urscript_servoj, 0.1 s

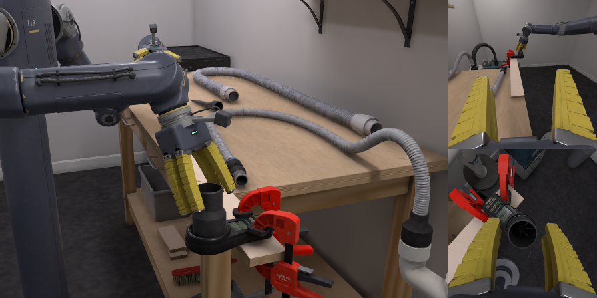R joints 71 67 -72 92 -145 90 29, 654 -577 109, 39 -22 -90, -48 -87 0, 80. L joints 8 30 14 138 -102 85 -47, 407 175 250, 28 -96 -7, -95 -29 11, 110. Camera 733 -1341 478, -6 94 -33, 100 7 0
servoj([1.2449, 1.1698, -1.2520, 1.6032, -2.5330, 1.5710, 0.4981]) # right
rq_move(69) # right
servoj([0.1474, 0.5180, 0.2374, 2.4040, -1.7733, 1.4823, -0.8147]) # left
rq_move(0) # left

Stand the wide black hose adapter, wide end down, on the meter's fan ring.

servoj([1.2493, 1.1713, -1.2520, 1.6060, -2.5330, 1.5766, 0.4956]) # right
rq_move(70) # right
